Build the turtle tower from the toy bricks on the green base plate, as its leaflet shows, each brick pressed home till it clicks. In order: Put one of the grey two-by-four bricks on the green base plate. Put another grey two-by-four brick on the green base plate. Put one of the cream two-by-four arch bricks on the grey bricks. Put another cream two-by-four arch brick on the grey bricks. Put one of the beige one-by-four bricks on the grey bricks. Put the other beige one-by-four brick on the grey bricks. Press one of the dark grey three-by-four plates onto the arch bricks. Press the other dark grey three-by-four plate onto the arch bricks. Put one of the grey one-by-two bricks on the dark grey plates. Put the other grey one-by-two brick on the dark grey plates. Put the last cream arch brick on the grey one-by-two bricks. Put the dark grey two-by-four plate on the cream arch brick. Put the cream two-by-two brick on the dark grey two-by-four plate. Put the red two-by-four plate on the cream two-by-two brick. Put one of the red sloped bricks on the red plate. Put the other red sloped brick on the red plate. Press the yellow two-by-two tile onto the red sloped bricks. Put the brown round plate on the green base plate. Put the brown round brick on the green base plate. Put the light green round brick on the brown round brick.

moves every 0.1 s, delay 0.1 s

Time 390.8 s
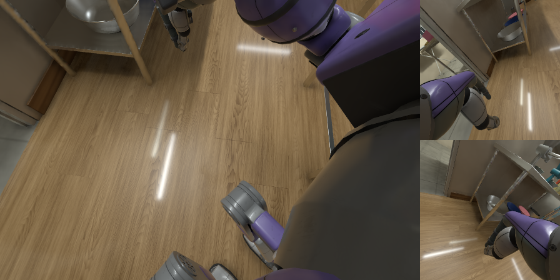C568 R486572329499600501436499577000t514539625i517550625m507544573r490540565e563568319 L382597234500600500549500413027t514482624i515424625m507457574r490459566e420550143 E456569

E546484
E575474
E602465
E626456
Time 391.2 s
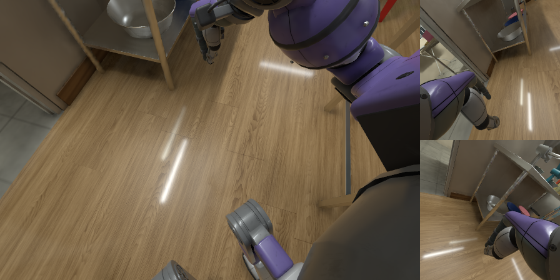C564 R510574328499600501457499590000t514539625i517550625m507544573r490540565e582569299 L385598262500600500526500403027t514482624i515424625m507457574r490459566e400552164 E470564

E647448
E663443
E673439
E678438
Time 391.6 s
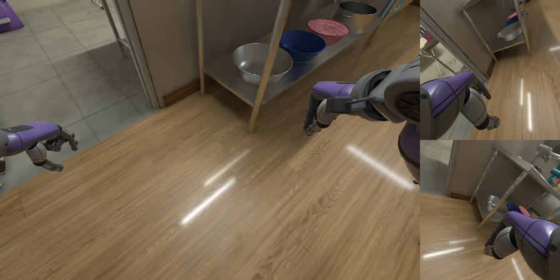C550 R567578299500600501522499598000t514539625i517550625m507544573r490540565e606574231 L428603323501600500461500408027t514482624i515424625m507457574r490459566e379556237 E508550

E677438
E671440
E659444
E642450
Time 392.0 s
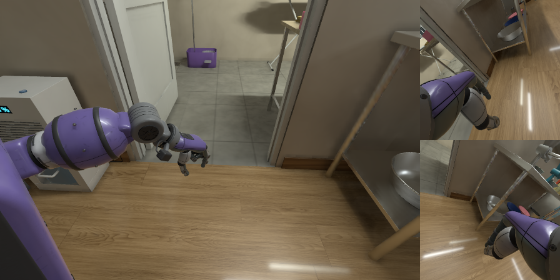C535 R597584233501600501582499557000t514539625i517550625m507544573r490540565e580579157 L510609345500600500409500458027t514482624i515424625m507457574r490459566e416562314 E550535

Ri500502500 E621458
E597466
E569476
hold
